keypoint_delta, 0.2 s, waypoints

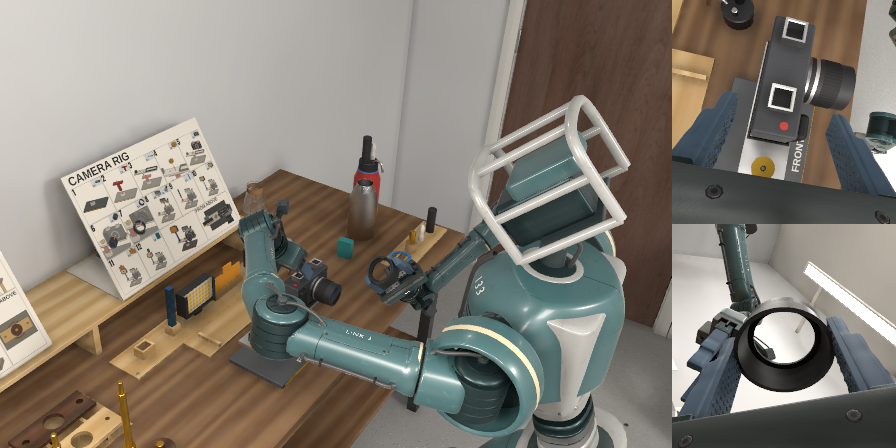R 152 905 1251, -50 -69 -53, 76 -64 12, 65. L -47 902 1251, 31 79 52, 86 0 -52, 70. Base. Camera 1120, 3 53 85, 100 -5 0

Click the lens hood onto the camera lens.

R511508464483487551443499578 L500501498500499502500499502 B500500500
